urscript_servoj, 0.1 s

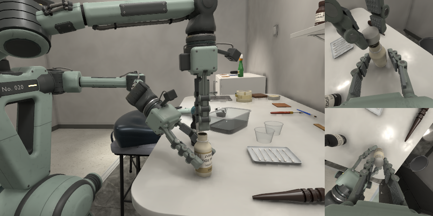R joints 111 6 -114 37 -60 95 -165, 714 -93 138, 0 0 -100, 22 -97 0, 27. L joints 85 20 -90 93 39 -55 62, 711 -91 49, 73 -36 -58, -44 -90 0, 56. Torso joints 219. Camera 723 -550 267, -21 95 -21, 98 21 -6
servoj([1.9428, 0.1095, -1.9921, 0.6513, -1.0488, 1.6501, -2.8829]) # right
rq_move(195) # right
servoj([1.4884, 0.3525, -1.5674, 1.6229, 0.6873, -0.9591, 1.0879]) # left
rq_move(132) # left
set_torso([0.219])

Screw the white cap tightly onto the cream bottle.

rq_move(254) # right
servoj([1.4789, 0.3417, -1.5691, 1.6008, 0.6781, -0.9479, 1.0853]) # left
